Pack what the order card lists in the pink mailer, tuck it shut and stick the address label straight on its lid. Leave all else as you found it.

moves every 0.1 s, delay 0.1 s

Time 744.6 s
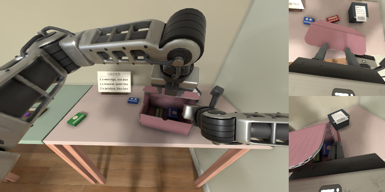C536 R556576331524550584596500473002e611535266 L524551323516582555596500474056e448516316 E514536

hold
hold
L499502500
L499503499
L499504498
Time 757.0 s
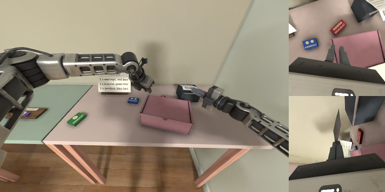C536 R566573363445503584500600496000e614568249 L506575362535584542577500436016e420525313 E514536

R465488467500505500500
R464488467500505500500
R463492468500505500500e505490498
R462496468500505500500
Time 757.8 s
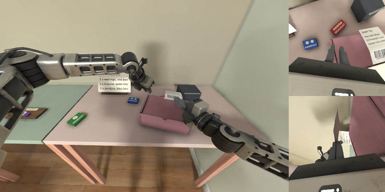C536 R534570337456503590499600496000e618565244 L506575362535584542577500436016e420525313 E514536

R485508492
hold
R499501500500500500500
hold
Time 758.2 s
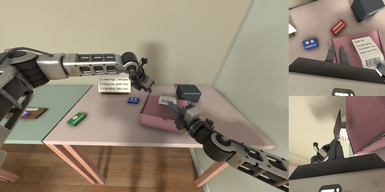C536 R529573334456503590499600497000e614570246 L506575362535584542577500436016e420525313 E514536

hold
R501505500498500500500 L507502499500498500500
R501511500496500501500 L516504498500494500500
R501517500494500502500 L525507496500489501500
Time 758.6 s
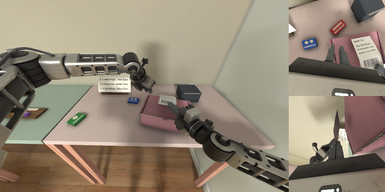C536 R529575334456504590499600495000e614570246 L508575362534584543579500438016e421525313 E514536

R500522499492500503500e500499501 L532509495500486501500
R500522499492500502500e500498502 L536510495500484500500
R501517500493500502500 L536510494500484500500
R500510500496499501500 L534510494500485500500
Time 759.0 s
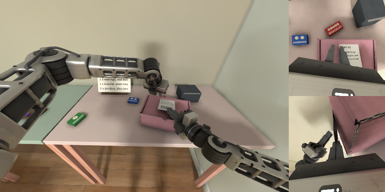C536 R529583334456512589496599484000e614570246 L522579360524584549590500456016e437525317 E514536

L532511495500486500500
L523513496500490500500
L512516498500495500500
L503514500
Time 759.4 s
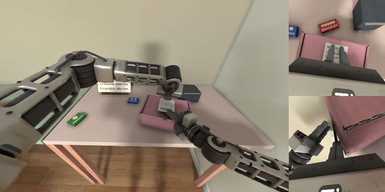C536 R529585334455514588495598482000e614570246 L534584358515584552596500473016e454527318 E514536

L500511500
L500506500
hold
hold
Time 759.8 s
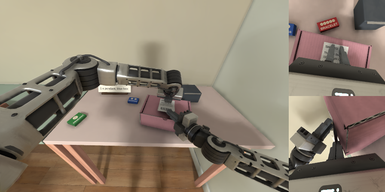C536 R529585334455514588495598482000e614570246 L534587358515584553596500473016e456530318 E514536

R500500499500500500510
R500500499500500500509
hold
hold
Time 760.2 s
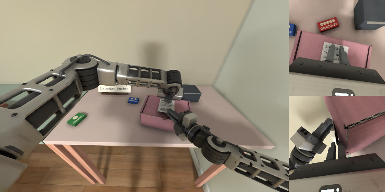C536 R529585334455514588495598482008e614570246 L534587358515584553596500473016e456530318 E514536

R501500497
R502500492
R505498484
R512495476
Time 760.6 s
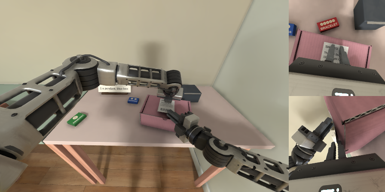C536 R530585331455514588495598482008e615570245 L534587358515584553596500473016e456530318 E514536

R523491473 L500502499
R536487476 L500495498
R544484484498500500540 L498490493500500500500
R545479494496500498540 L495489483
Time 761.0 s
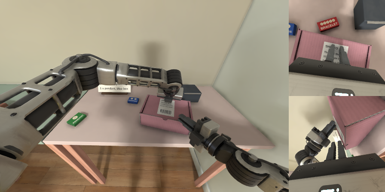C536 R542580320455515588495598481008e622564231 L534586357514584552596500473016e456529318 E514536

R540476504494500497530 L493495478501500500500
R531478513493500496500 L495500483
R524481518493500496500 L497504490e497498500
R520482519493500497500 L498507493500500500500e499500500
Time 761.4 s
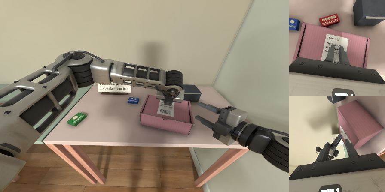C536 R557571323456525586500596473050e629547222 L532584350515583553596500473016e453527318 E514536

R519483518493500497500 L499510496e500502500
R516485515494500497500 L499512498
R509490509 L500508500
R503496503 L500505500500500500500
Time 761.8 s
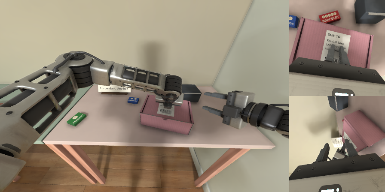C536 R565564330457534584504593464050e629535225 L532587349515583554596500473016e453527318 E514536

hold
L500503499
L499497498
L498491494
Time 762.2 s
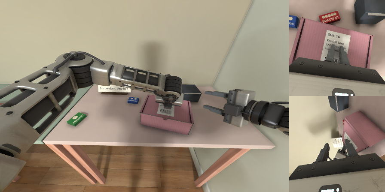C536 R565564330457534584504593464050e629534225 L531587348515583554596500473016e453527318 E514536

L496488485501500500500
L494493477
L494501479501500500500
L496507485
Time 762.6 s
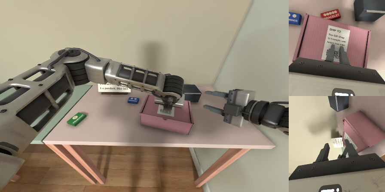C536 R565564330457534584504593464050e629534225 L530584341515582555596500473016e451525318 E514536

L498512493
L499513498
L500509500
hold
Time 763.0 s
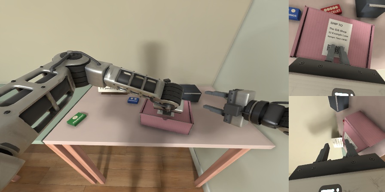C536 R565564330457534584504593464050e629534225 L529588339515582556596500473016e451527318 E514536

L500505500499500500500
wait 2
L500496499
L498486499499501500534
L491474502500504500500
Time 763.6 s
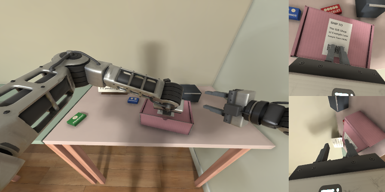C536 R565564330457534584504593464050e629534225 L529586338515582555596500473016e450527318 E514536

L481469504500507500500e470482497
L471471506500511500500e457483494
L464476508500513500500e447488490
L461478508500515500500
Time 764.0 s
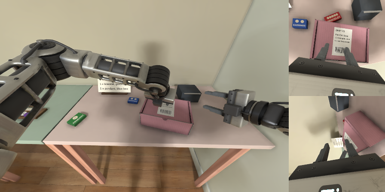C536 R565564330457534584504593464050e629534225 L519575340522582553592500461050e438521316 E514536

L462478508500515500500
L469482506500512500500
L477487505500509500500
L488493503
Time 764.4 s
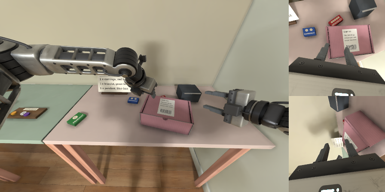C536 R565564330457534584504593464050e629534225 L505566343533582548583500444050e417519310 E514536

L496498501
hold
hold
hold
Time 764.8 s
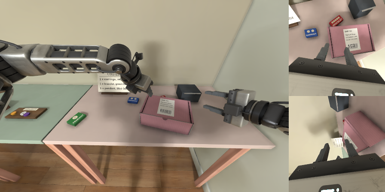C536 R565564330457534584504593464050e629534225 L502565344534582547581500442050e412519308 E514536

hold
hold
hold
hold
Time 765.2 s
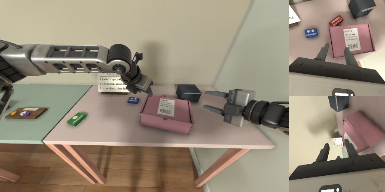C536 R565564330457534584504593464050e629534225 L502565344534582547582500442050e412519308 E514536

hold
hold
hold
hold
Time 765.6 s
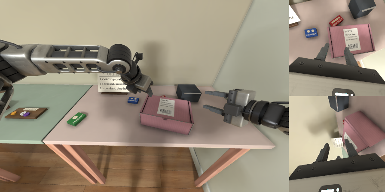C536 R565564330457534584504593464050e629534225 L502565344533582547582500442050e412519308 E514536

done
